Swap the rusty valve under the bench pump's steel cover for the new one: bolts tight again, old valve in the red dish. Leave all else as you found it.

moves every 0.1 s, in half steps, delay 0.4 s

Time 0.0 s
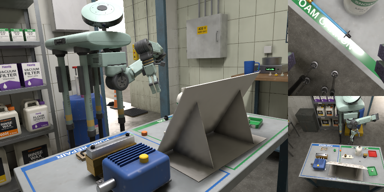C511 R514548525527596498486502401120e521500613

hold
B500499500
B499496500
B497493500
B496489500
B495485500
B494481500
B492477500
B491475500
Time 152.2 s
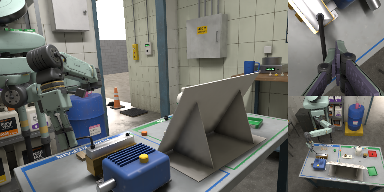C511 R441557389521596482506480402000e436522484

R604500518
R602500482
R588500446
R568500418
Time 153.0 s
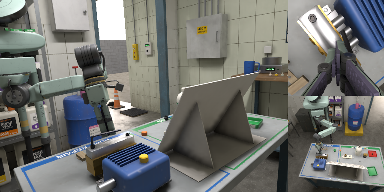C511 R468557402519597482506481402000e436525499

R405500448
R396500482
R398500522
R410502555
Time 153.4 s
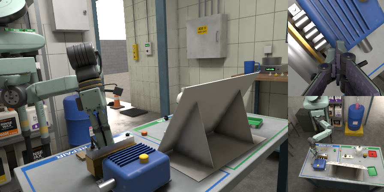C511 R468557384519597483506481402000e436523479

R438502584
R470500598
R507500607e502518600
R540500597e497522593
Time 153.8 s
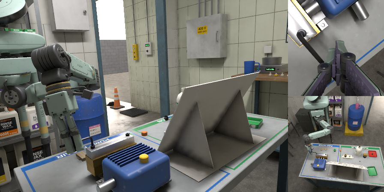C511 R446557381521596482506480402000e435523477

R574502577e495518572
R594502550e496516541
R603500512e501508498
R601500477e505498465
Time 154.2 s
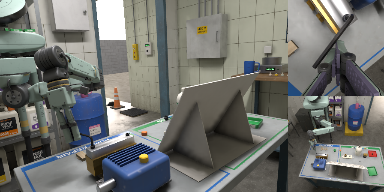C511 R442557400521596481506480402000e436525495

R587500440
R562498416
R525498399
R493498393
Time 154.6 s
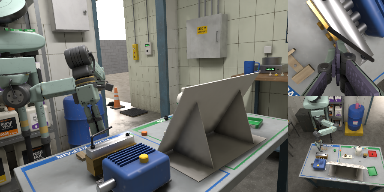C511 R461557407520596482506480402000e436528504

R456500405
R429498423
R411498454
R406500485
